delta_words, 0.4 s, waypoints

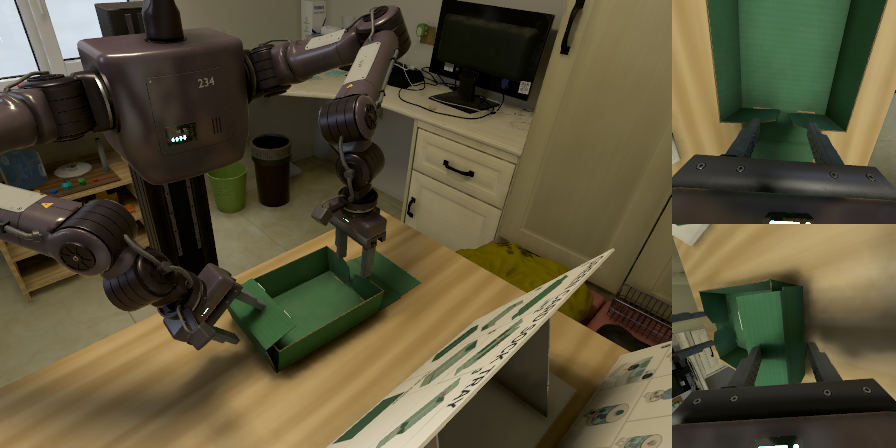R -136 530 494, 50 77 40, -60 64 -49, 60. L 50 518 642, 0 100 0, -63 0 78, 62. Base. Camera 1395, 2 56 83, 100 -3 0

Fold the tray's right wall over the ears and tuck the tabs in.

R down 1 away 1 tipleft 1 close 1 L down 12 close 14 B500500500
